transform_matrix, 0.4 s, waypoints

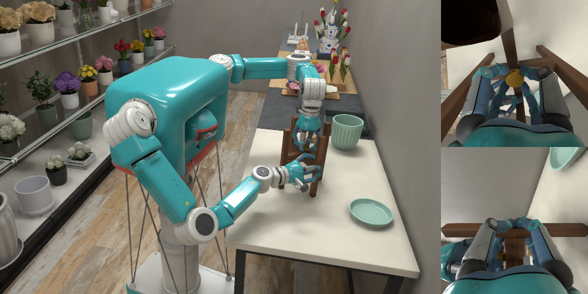R 485 130 123, 71 70 -1, -50 50 -71, 25, tips 0 -7 121, 7 0 123, 0 31 122, -31 0 122. L 422 195 160, 0 0 -100, 15 99 0, 29, tips 0 21 124, 21 0 124, 0 -21 124, -21 0 124. Base. Camera 602 -942 763, -36 80 -48, 91 41 1
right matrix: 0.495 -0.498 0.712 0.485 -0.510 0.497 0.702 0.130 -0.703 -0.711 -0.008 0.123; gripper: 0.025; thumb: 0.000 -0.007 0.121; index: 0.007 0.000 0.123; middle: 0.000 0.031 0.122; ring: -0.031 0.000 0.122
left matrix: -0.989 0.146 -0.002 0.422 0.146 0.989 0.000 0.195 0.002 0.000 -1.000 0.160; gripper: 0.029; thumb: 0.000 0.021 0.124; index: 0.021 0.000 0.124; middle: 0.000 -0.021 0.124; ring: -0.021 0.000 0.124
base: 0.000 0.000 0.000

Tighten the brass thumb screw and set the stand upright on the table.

right matrix: 0.495 -0.499 0.711 0.485 -0.508 0.498 0.703 0.131 -0.705 -0.709 -0.007 0.123; gripper: 0.010; thumb: 0.003 0.012 0.108; index: -0.024 0.007 0.097; middle: 0.008 -0.009 0.097; ring: 0.001 0.012 0.106
left matrix: -0.778 0.628 -0.003 0.422 0.628 0.778 0.001 0.195 0.003 -0.001 -1.000 0.160; gripper: 0.010; thumb: 0.000 0.002 0.114; index: -0.003 0.000 0.110; middle: 0.000 0.002 0.111; ring: 0.003 0.000 0.110
